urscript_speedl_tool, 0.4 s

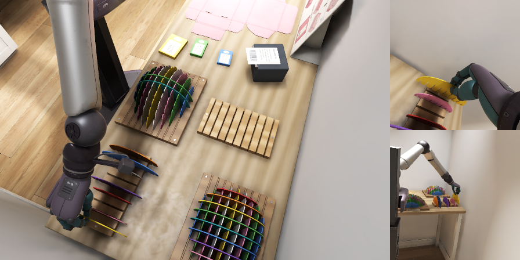R -245 631 82, -7 98 -17, -37 -18 -91, 0, tips 15 42 124, 23 54 125, 7 54 125, -9 40 59, -21 40 53. Base. Camera 754, 2 90 44, 100 -3 0

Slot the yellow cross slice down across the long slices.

speedl(in_tool([-0.003, -0.108, -0.204, 0.01, 0.00, 0.00]), a=5)
rq_move(255)
set_thumb([0.003, 0.001, 0.001])
set_index([0.000, 0.000, 0.000])
set_middle([0.000, 0.000, 0.000])
set_ring([-0.001, 0.002, -0.002])
set_little([-0.001, 0.002, -0.002])
set_base([0.000, 0.000, 0.000])
